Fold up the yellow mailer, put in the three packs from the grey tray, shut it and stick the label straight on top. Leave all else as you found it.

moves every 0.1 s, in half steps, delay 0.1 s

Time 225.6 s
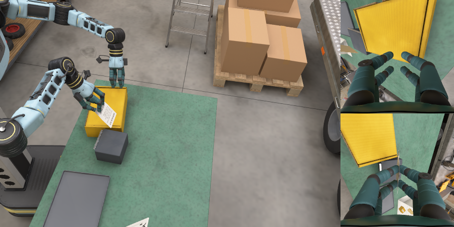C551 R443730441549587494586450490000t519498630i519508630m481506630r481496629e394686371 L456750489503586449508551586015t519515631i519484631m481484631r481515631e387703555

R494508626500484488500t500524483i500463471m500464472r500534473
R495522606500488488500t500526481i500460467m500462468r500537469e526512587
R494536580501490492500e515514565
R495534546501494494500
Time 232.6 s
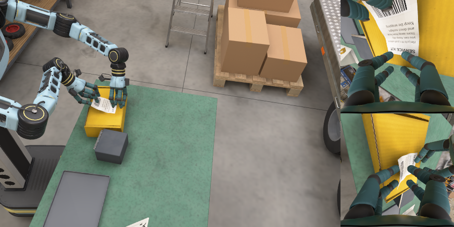C551 R427755469558582496582442500014t519498630i519528630m481529631r481495630e398700395 L457759467499584446519553583016t519516631i519484631m481484631r481515631e393705536

R482494499m500501500 Lt499515503
Ri500501501
hold
Lt500514503
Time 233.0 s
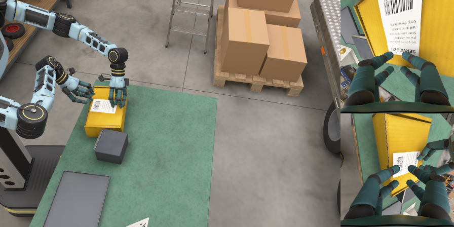C551 R422753469558582496582442500015t519498630i519529630m481529631r481496630e399700395 L457759467499584446520553583016t518517631i519484631m481484631r481515631e393705536

hold
R491498491501500504500t500477500i500495500m500496500r500479501 L498506502500504498500t500528501i500488500m500488500r500513500
R475492476502500512500t500474501i500502500m500502500r500473501 L494496501500506498500t500531500i500487500m500487500r500514500
R461486452505498521500t500476500 L488486500504508499500t500533499i500489500
R452480430506496527500t500488500 L481480503510506499500t500529499
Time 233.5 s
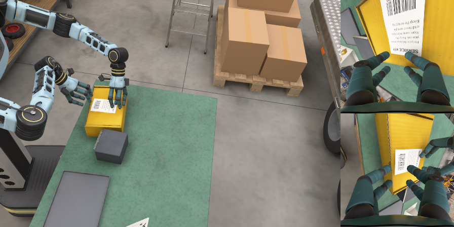C551 R420752466554584497584445499036t519477631i519529631m481529631r481477631e398700394 L457758467498584447521553582035t518526631i519475631m481475631r481526632e393704536

R456474411508496529500r500495500e470476390 L477482505516502500500t500523499
R471468395508496529500 L475486504522496501500t500515499m500499500
R487466383508498527500 L475490504526492502500t499505500
R500464377508498527500 L477494503528488502500t499497501
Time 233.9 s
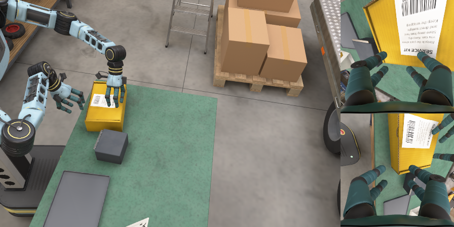C551 R413748452540592502592460500046t519469631i519531631m481531631r481469631e394697377 L454755467497589455521545587062t519550630i519471631m481472631r481529631e393703537

R506464374508498525500 L479496503528488502500t500492501
R510464376506498525500 L480500501528488502500t500488501
R511466384507498523500 L481500503528488502500t501487501
R509470396507498521500 L482502501528490500500t501488500
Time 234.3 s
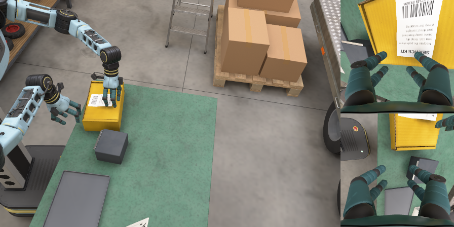C551 R414743431526596508596474499047t519469631i519531631m481531631r481469631e380690356 L451755468499595470514530594053t518541631i519471631m481472631r481529631e395700537

R507476422506498517500 L484504500528490500500t501489499
R503486454 L486506498530492500500t500492499
L486510496530494500500t500494499
R499498496 L488512496531496498500
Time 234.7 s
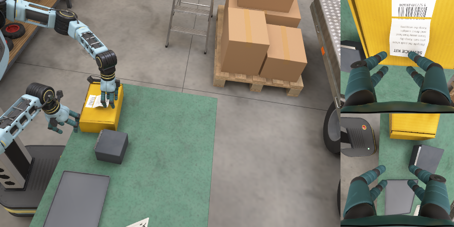C551 R415739419518598511598482500047t519469631i519531631m481531631r481469631e368684346 L448756468499599487508513599042t519529631i519471631m481471631r481529631e396698532

L490516497525498498500t500497500
L492522497516498498500t500499500
L496524499t500502501
L496524501502500500500
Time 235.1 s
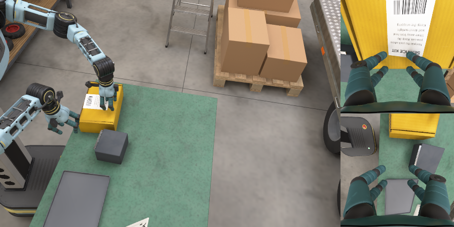C551 R415739418517598511598483500047t519469631i519531631m481531631r481469631e368684346 L447759467500600500507500600038t519526631i519471631m481471631r481529631e397697526

L497520504t500503500
L497514504
Lm500499500
Lr500499500
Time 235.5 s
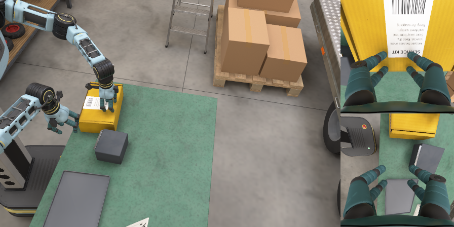C551 R415739418517598511598482500047t519469631i519531631m481531631r481469631e368684346 L447761467501600500507500600041t519529631i519471631m481472631r481529631e397698524

L497504504
L495492503e504490503
L483480504
L465470505
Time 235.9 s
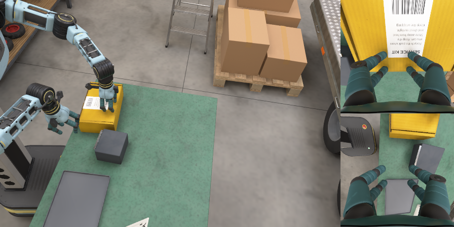C551 R416739418517598511598483500047t519469631i519531631m481531631r481469631e368684346 L447761467500600500507500600042t519529631i519471631m481471631r481529631e397698525

L443472506
L428484508
L430502508
L448520507
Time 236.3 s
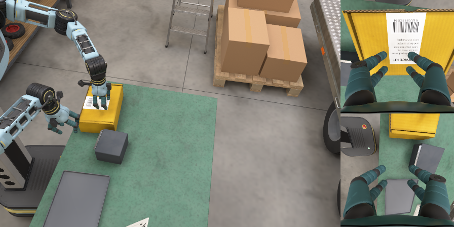C551 R415739418517598511598483500047t519469631i519531631m481531631r481469631e368684346 L438757468501600500507500600042t519529631i519471631m481471631r481528631e397697531

L469528506
L486528502
L494520501
L496514501
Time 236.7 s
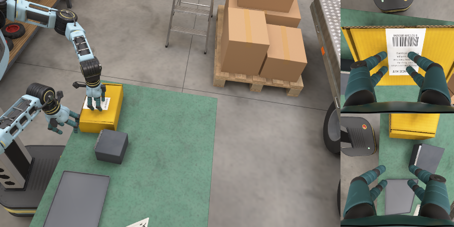C551 R415739418517598511598483500047t519469631i519531631m481531631r481469631e368684346 L433761468500600500507500600042t519529631i519471631m481471631r481529631e395700535

hold
Lr500500501
hold
hold
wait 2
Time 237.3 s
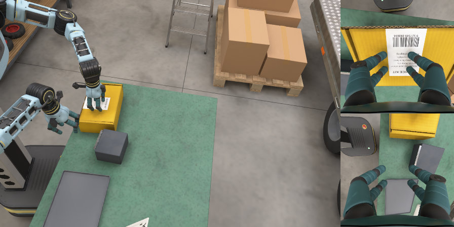C551 R415739418517598511598483500047t519469631i519531631m481531631r481469631e368684346 L433761468501600500507499600042t519529631i519471631m481471631r481529631e395700534

R499500504
Lm500500501
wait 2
L501490508500496502500
L504472515500494502500r500500501
L504448531498490502500
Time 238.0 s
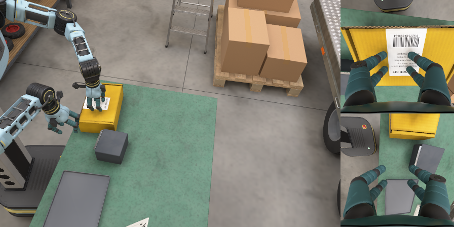C551 R415739419517598511598483500047t519469631i519531631m481531631r481469631e368684346 L433761468501600500507500600042t519529631i519471631m481471631r481529631e395700534

L499434548496490499500
L489438575493492495500
L480450598491496493500m500500499r500500499
L473462613489500492500e452484622
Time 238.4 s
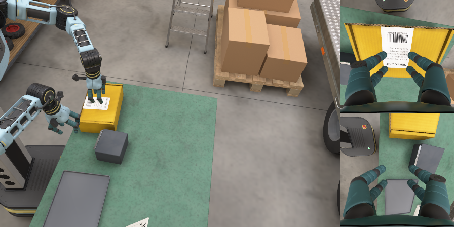C551 R415739418517598511598483500047t519469631i519531631m481531631r481469631e368684346 L434752475502600498501502600042t519529631i519471631m481471632r481529632e394697542

L470470619489500492500e439480625
L468472621489502492500
L468472621489500492500
L468472619489502492500
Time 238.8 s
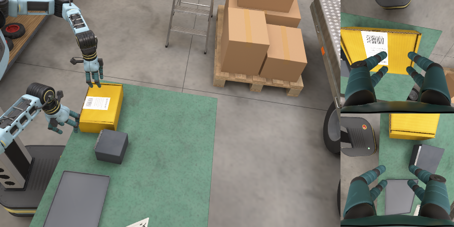C551 R415739419517598511598483500047t519469631i519531631m481531631r481469631e368684346 L430747494507599492501508600042t519529631i519471631m481471631r481529631e385694563

L469472615489502492500
L472476605491502493500
L475480589493500495500
L483486558494500497500
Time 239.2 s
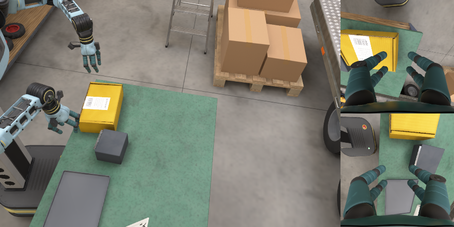C551 R415739419517598511598483500047t519469631i519531631m481531631r481469631e368684346 L425742512512598485503515599042t519529631i519471631m481471631r481529631e369690580

L490492529
hold
hold
hold
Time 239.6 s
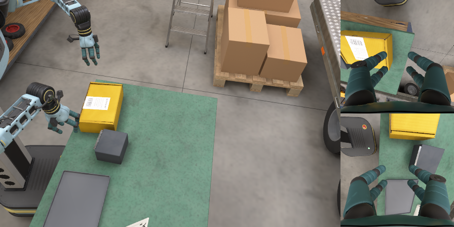C551 R415739419517598510598483500047t519469631i519531631m481531631r481469631e368684346 L423740520514597482503517598042t519529631i519471631m481471631r481529631e362688584

hold
L496508471506500503500
L497516441511502508500
L495526408517504511500
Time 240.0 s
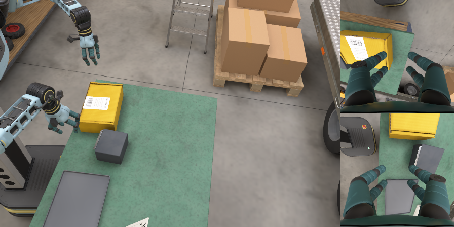C551 R415739419517598510598483500047t519469631i519531631m481531631r481469631e368684346 L423740519513598483503517599042t519529631i519471631m481471631r481529631e363688584

L496530392518504513500e600530414
L495534384518504513500e597528403
L495534382518504513500e593524392
L497536382515504510500
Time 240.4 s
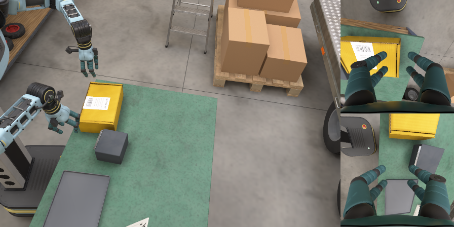C551 R416739419517598510598483500047t519469631i519531631m481531631r481469631e369684346 L423746503505600493504507600042t519529631i519471631m481471631r481529631e378693572

L500534387511502508500
L505534398
L507530410
L508526428
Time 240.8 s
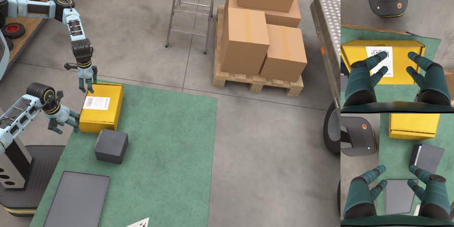C551 R415739419517598510598483500047t519469631i519531631m481531631r481469631e368684346 L423752484499600500505500600042t519529631i519471631m481471631r481529631e390697553

L506520446
L505512468
L500506486
hold
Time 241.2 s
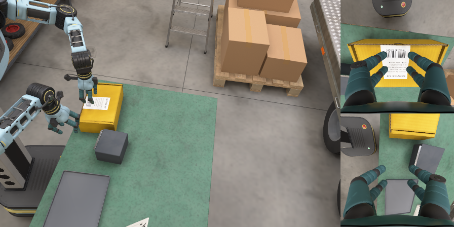C551 R415739418517598511598483500047t519469631i519531631m481531631r481469631e368684346 L424756473499600501505499600042t519529631i519471631m481471631r481529631e393699543

hold
hold
hold
hold
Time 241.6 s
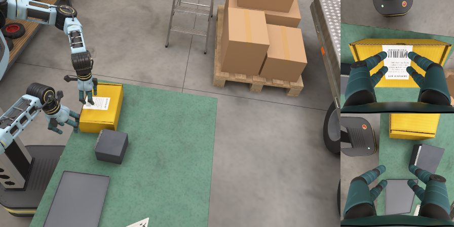C551 R415739419517598511598483500047t519469631i519531631m481531631r481469631e368684346 L424756473500600500505500600042t519529631i519471631m481471631r481529631e393700543

L499500504
R498498502
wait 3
L500512502
L500524500
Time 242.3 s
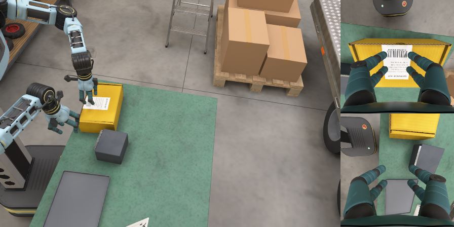C551 R415739419517598511598483500047t519469631i519531631m481531631r481469631e368684346 L425756473500600500505500600042t519529631i519471631m481471631r481529631e393700543

L500532500
L498530500
L498522502
L498514502
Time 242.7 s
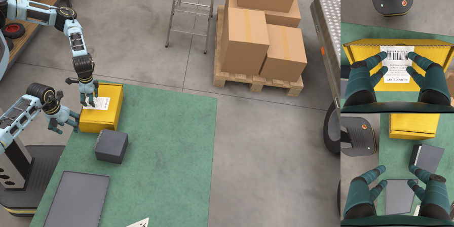C551 R415739419517598511598483500047t519469631i519531631m481531631r481469631e368684346 L425760473500600500505500600042t519529631i519471631m481471631r481529631e393701542

hold
hold
L500506502m500500501r500500501
hold
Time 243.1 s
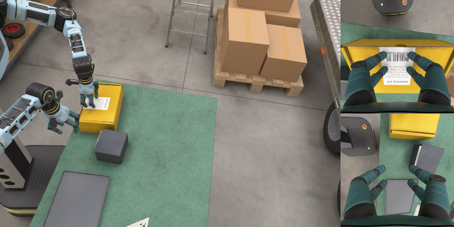C551 R415739419517598511598483500047t519469631i519531631m481531631r481469631e368684346 L425762473501600500505500600042t519529631i519471631m481471631r481529631e392702542

hold
L498492502
L500478500m500500501
L504466501
L514460500
L533468499
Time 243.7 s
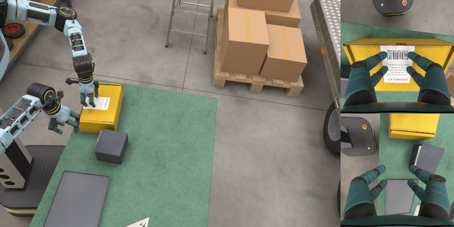C551 R416739419517598511599483500047t519469631i519531631m481531631r481469631e368684346 L426759473500600500505500600042t519529631i519471631m481471632r481529631e393701542

L553480498m500500499
L559498497
L551516497
L530526500
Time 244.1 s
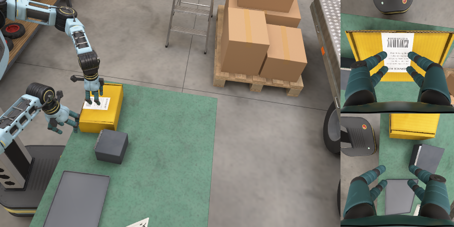C551 R415739419517598511598483500047t519469631i519531631m481531631r481469631e368684346 L433755472499600500505500600042t519529631i519471631m481471631r481529631e395699539

L512528502
L502526502
L498524502
L498518502
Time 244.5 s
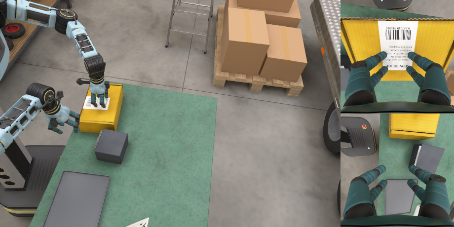C551 R415739418517598511598483500047t519469631i519531631m481531631r481469631e368684346 L437760472499600500505500600042t519529631i519471631m481471631r481529631e395700536

L498514502
hold
hold
Lm500500501r500499500
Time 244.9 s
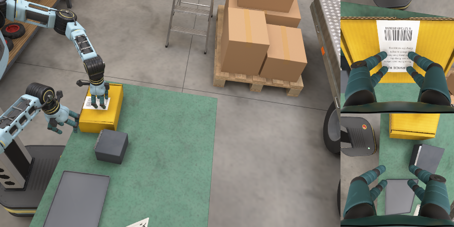C551 R415739419517598511598482500047t519469631i519531631m481531631r481469631e368684346 L437761472501600500505500600042t519529631i519471631m481471631r481529631e395700536

hold
hold
L500498502e502492498
L500482502
L497462504r500498501
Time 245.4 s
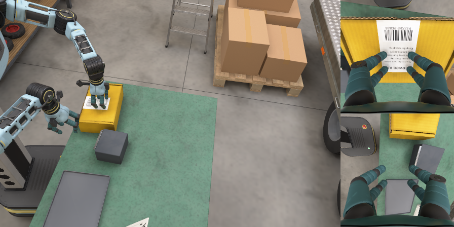C551 R415739419517598511598483500047t519469631i519531631m481531631r481469631e369684346 L437761472501600500505500600042t519529631i519471631m481471631r481530631e395700536

L493446507r500499500
L482440526498500498500
L474442551496500497500r500501500
L466452582493500495500r500501500
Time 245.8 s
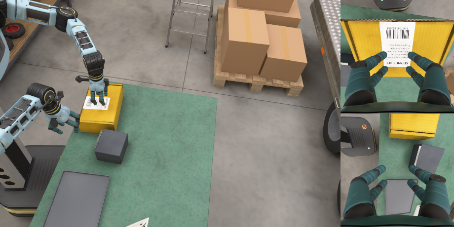C551 R416739418517598511598483500047t519469631i519531631m481531631r481469631e368684346 L436754473501600500505500600042t519529631i519471631m481471631r481528631e395697538

L463464604491500495500
L461474618489500492500
L458478623489502492500
L458478623489502494500
